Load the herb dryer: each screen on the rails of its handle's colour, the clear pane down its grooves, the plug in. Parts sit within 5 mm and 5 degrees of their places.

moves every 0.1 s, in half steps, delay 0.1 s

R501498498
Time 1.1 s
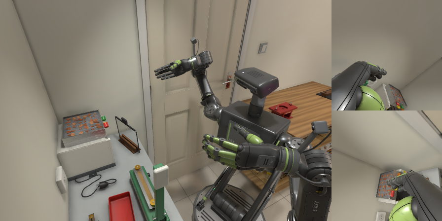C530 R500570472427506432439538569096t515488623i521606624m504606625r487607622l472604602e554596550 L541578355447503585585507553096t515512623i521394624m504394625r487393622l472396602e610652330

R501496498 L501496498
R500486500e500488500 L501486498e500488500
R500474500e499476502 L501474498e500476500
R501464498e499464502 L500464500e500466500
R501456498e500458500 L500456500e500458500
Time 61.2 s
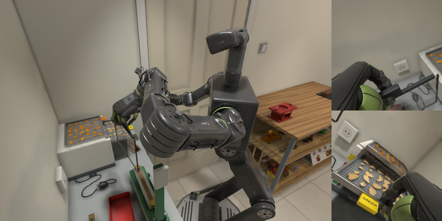C530 R437660485460590482418456464000t514539623i523554625m506554625r489543556l478542551e541646537 L458601406478596519584509553007t516464624i523441625m507442624r490457556l478458551e503560334

R435496474
R449498477
R465498483
R475500486
R481502492
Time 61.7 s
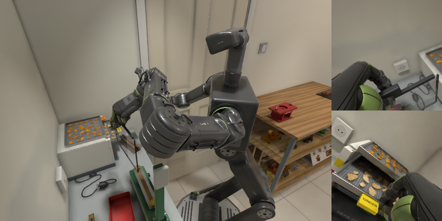C530 R423660480460590482418456464000t514539623i523554625m506554625r489543556l478542551e529644528 L458601405478596519584509553007t516464624i523441625m507442624r490457556l478458551e503560334

R487502494
R491502495500500500500t502532484i496480490m498480487
Rt500512496i499493497m499493496
R500498500t500499500i500501500m500501500
Rt500497500i500503500m500503500
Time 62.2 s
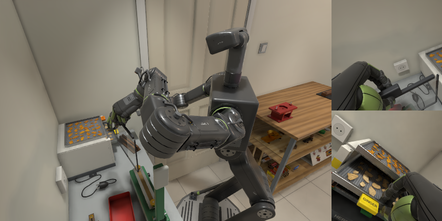C530 R420661478461590482417457464002t514538624i523555625m506556626r489543556l478542551e527643526 L458601405478596519584509553007t516464624i523441625m507442624r490457556l478458551e503560334

Rt500496500i500505500m500504500
Rt501492500i500508499m500508499r500498504l501498502
Ri500507500r500499504l501498505
Rt501496500i500504500m500504500r500498507l500499504
R504496501l500499503
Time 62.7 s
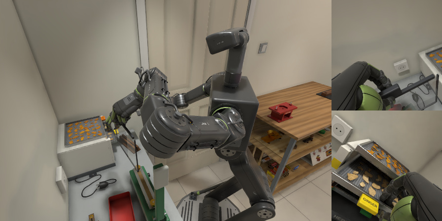C530 R420661478460590482418456464019t515530624i523563625m506564625r490541560l478540555e527643526 L458601405478596519584509553007t516464624i523441625m507442624r490457556l478458551e503560334

R503490503502498501500r500500504l500500502
R507484504499496504500r500500502
R526486509493496515500t500501501r500500502l501500502
R549494513486498525500r500500502
R568506510484500531500l500500502
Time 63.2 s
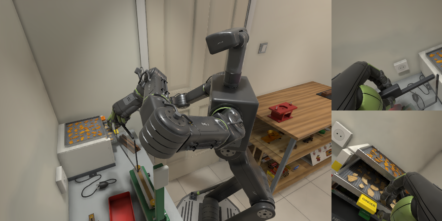C530 R425659480452585478423447464018t515530624i523563625m506564625r490540565l479539558e534646530 L458601405478596519584509553007t516464624i523441625m507442624r490457556l478458551e503560334

R572514501481500534500l500500502
R561524494481500534500
R543532489484500534500
R520530488484500534500
R501522490484500531500
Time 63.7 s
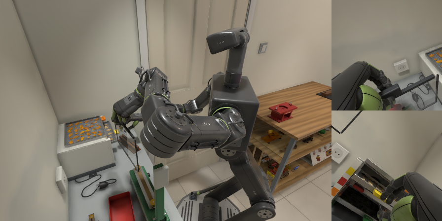C530 R437665478428561467445421474018t515531625i523563625m506564625r490541566l478539560e553657531 L458600405478596519584509553007t516464624i523441625m507442624r490457556l478458551e503560334

R483512489486500525500
R472506484489500519500
R464500480495498512500
R460496479
R459494481
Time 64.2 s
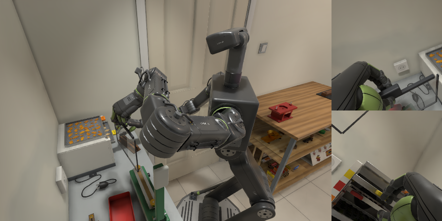C530 R427666473420547463458412480017t515531625i523563625m506563625r490541566l478539560e544655528 L458601405478596519584509553007t516464624i523441625m507442624r490457556l478458551e503560334

R463498482
R465498483
R465496483
R466496484
R469496484 Lt500483494i499507498
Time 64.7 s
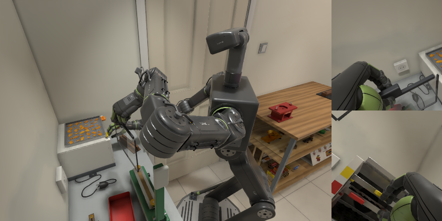C530 R418666469420547463458412480017t515531625i523563625m506563625r490541566l478539560e534652522 L458601405478596519584509553007t516464624i523441625m507442624r490457556l478458551e503560334

R478498489
R488498495
hold
R500498500i501502501
hold
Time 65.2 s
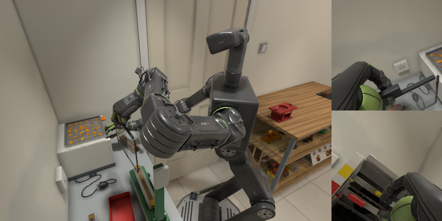C530 R415666468420547463458412480016t515531625i523561625m506562625r490541566l478539560e530650519 L458600405478596519584509553007t515463624i523441625m507442625r490457556l478458551e503560334

Ri501503501
R503498500t500499500i501505501m500503501
R513496503
R528490511i501505501m501503501
R546482523501502496500i500502500m500501500
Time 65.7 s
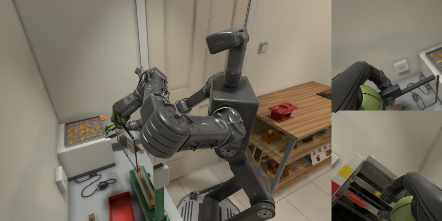C530 R417666468420547463457412480020t515530625i524566626m506565626r490541566l478539560e533651521 L458601405478596519584509553007t515463624i523441625m507442625r490457556l478458551e503560334

R558472531504502493500i500499500m500499500
R548460527509500484500i499498500
R529450522512498473500
R510446513516498469500
R499450510517500467500
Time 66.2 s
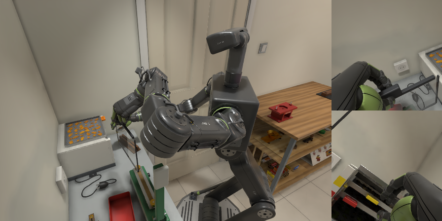C530 R427656475430564468442423473019t515530625i523564626m506564626r490541566l478539560e542653528 L458600405478596519584509553007t515463624i523441625m507442625r490457556l478458551e503560334

R495450506516500469500e461476496
R495452506516500469500e453466500
R493454505517500467500e443452502
R487456502516502466500e436440498
R474462496514502468500
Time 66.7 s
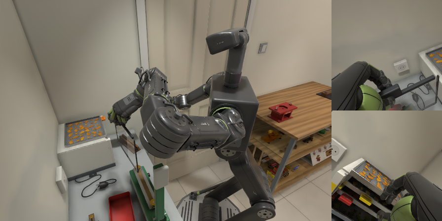C530 R425644476454586478422449464019t515530625i523564626m506564626r490541566l478539560e528643528 L458601405478596519584509553007t515463624i523441625m507442625r490457556l478458551e503560334

R462470489516500469500
R449482480515500473500
R443492475513500479500
R454498477509500487500
R470498485506500492500
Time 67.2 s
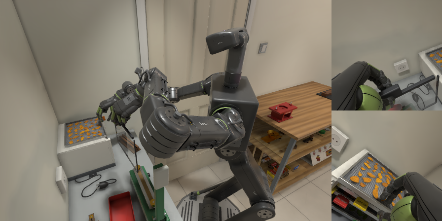C530 R412641471475596488413473459019t515530625i523564626m506564626r490541566l478539560e510626516 L458601405478596519584509553007t515463624i523441625m507442625r490457556l478458551e503560334

R488498495
hold
hold
hold
R500508500
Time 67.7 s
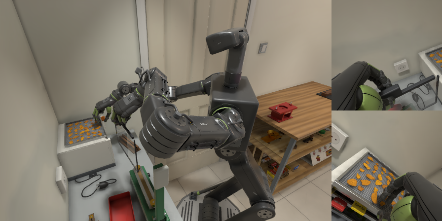C530 R411641470476597490413474459019t515530625i523564626m506564626r490541566l478539560e509624514 L458601405478596519584509553007t515463624i523441625m507442625r490457556l478458551e503560334

R497518497
R497524497
R500524500
R502520501
R503516503
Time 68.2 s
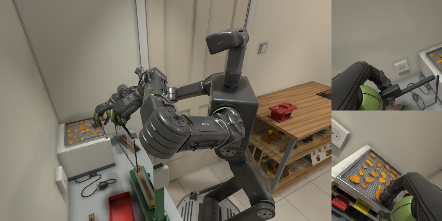C530 R410647470477597490413474459019t515530625i523564626m506564626r490541566l478539560e509626513 L458601405478596519584509553007t515463624i523441625m507442625r490457556l478458551e503560334

Lt501483493m498508496
R502500501
Rt500506500i500494500m500494500
hold
Rt500506500i500493500
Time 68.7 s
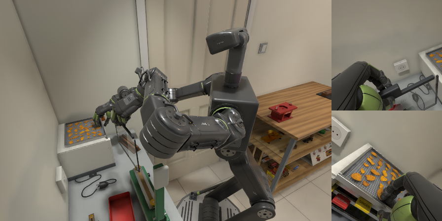C530 R409648470476597490413474459011t515533625i524560626m506560626r490541566l478539560e509626513 L458601405478596519584509553007t515463623i523441625m505442625r490457556l478458551e503560334

Rt500501499i500493499m500494499
Rt500501499i500492499m500494499
Ri500492499m500495500
Ri500493499m500496500
Rt501510497i498494497m500497498
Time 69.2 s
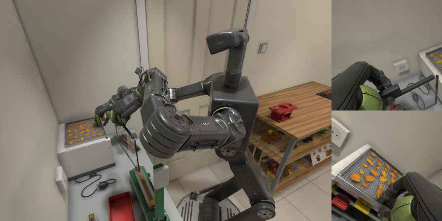C530 R409648470476596489413474459005t515533625i524553626m506553625r490541566l478539560e509626513 L458601405478596519584509553007t515463623i523441625m505442625r490457556l478458551e503560334

Rt503529488i496487493m499489493r500500498l501500498
Rt506544475i494480489m498482488r500500497
R503502503500498500500t508546471i494477487m498480486l501501497
R506498502497498503500t508545471m498479486r500500497
R506490502495500509500i494476487m498478486r500500497l501500498
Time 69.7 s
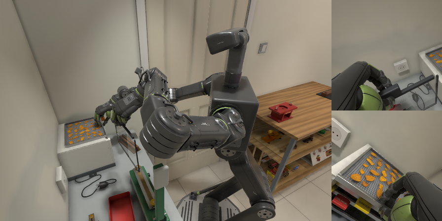C530 R410648470474596488413472459000t515538623i524552625m506552624r490541562l479540556e510627513 L458601405478596519584509553007t515463623i523441625m505442625r490457556l478458551e503560334

R506478502493500515500t507544472m498478485l500500498
R506468502492500519500r500500497l500500498
R506472502491500516500
R506480500492500512500t507543473i494474485m498476484r500501497l500501498
R504486501496500507500
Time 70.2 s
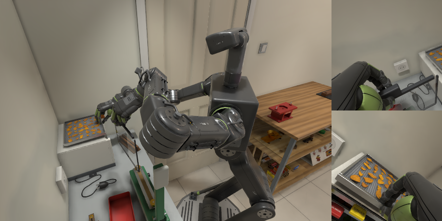C530 R410643470463591482418459461000t515538623i523553625m506553625r490541559l478540554e513631516 L458601405478596519584509553007t515463623i523441625m505442625r490457556l478458551e503560334

Lt501483494i499508497m500508497
Rm498476483r500501498l500501498
hold
R506496502
R518496507
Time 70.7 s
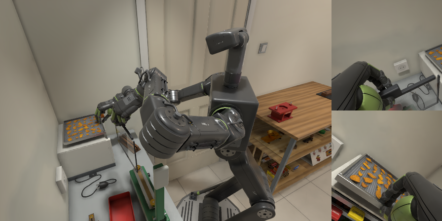C530 R410642470462591482418458461000t515538623i523553625m506553625r490542556l478542551e514632517 L458601405478596519584509553007t515463624i523441625m505441625r490457556l478458551e503560334

R532496514
R553496521499502502500
R569496530499504502500
R584498534
R589498537499502502500
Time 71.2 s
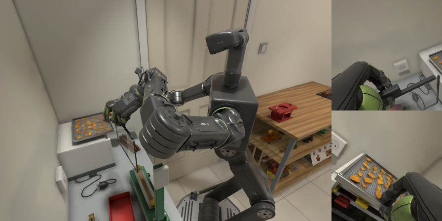C530 R427642477461591483417458463000t514538623i523553625m506553625r490542556l478542551e524638527 L458601405478596519584509553007t515463624i523441625m505442625r490457556l478458551e503560334

R594496538499504502500
R594496538502504501500
R593498539500504500500t507542474m498475482r500501499
R593498539500504500500
R593496539
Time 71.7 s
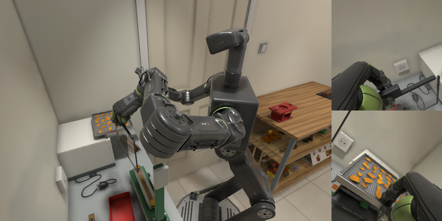C530 R449642486460590485416457466000t514538623i523553625m506553625r490543556l478542551e543643541 L458601405478596519584509553007t515463624i523441625m505442625r490457556l478458551e503560334

R594500538500504500500
R586518534500506500500
R574540527500506500500
R548566515499506502500
R523584501499506502500
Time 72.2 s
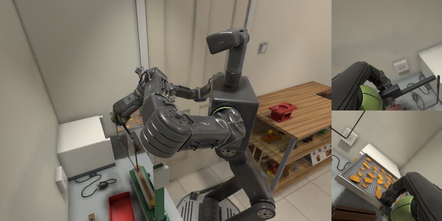C530 R469650493458590488415457470000t514538623i523552625m506553625r490543556l478542551e566645550 L459600406478596519584509553007t515463624i523441625m505442625r490457556l478458551e503560334

R508594494500506500500
R502594491500506500500
R501584490500506500500
R496568489
R489544488
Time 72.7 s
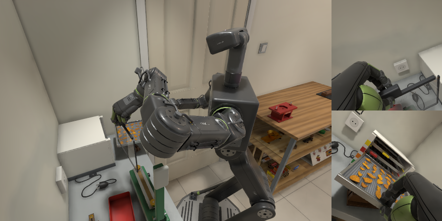C530 R469674492459591490413458474000t514538623i523553625m506553625r490543556l478542551e575655541 L458601405478596519584509553007t515463624i523441625m505442625r490457556l478458551e503560334

R483520489500502503500
R487504494
hold
hold
Rt507541475i494475486m498474481
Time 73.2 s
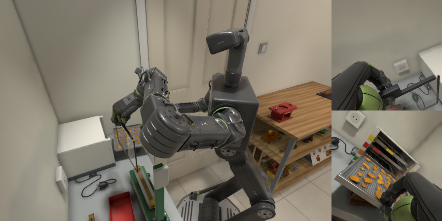C530 R467678490458590490413457475000t514538623i523552625m506553625r490543556l478542551e573657538 L458601405478596519584509553007t515463624i523441625m505442625r490457556l478458551e503560334

R502496501
R488492505500498500500
R475490510500496497500
R475492505500496497500
R481496494500496500500
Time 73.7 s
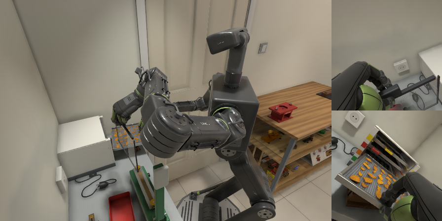C530 R462677492460591490413459473000t514538623i523552625m506553625r490543556l478542551e568655540 L458601406478596519584509553007t515463624i523441625m505442625r490457556l478458551e503560334

R485496490500494503500
R487498491500490503500
R488498492499488502500
R487496494499488502500
R481496494499492502500
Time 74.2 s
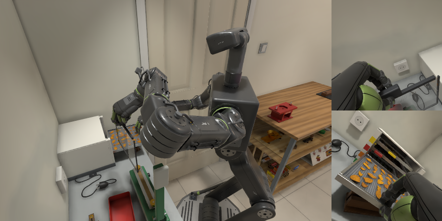C530 R458677489461591486416458465000t515538623i523553625m506553625r490543556l478542551e563652542 L458601405478596519584509553007t515463624i523441625m505442625r490457556l478458551e503560334

R477496491500496500500
R468496491500496500500
R458496491499494502500
R448496490500494503500
R441496486500494503500
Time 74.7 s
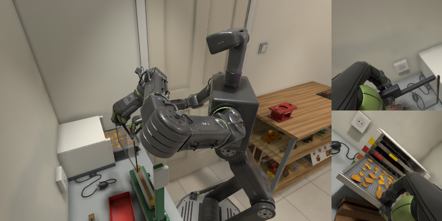C530 R446677487461591484418458461000t515538623i523553625m506553625r490543556l478542551e552650539 L458601405478596519584509553007t515463624i523441625m505442625r490457556l478458551e503560334

R435498481
R430498477
R431496473
R434496470
R443496475
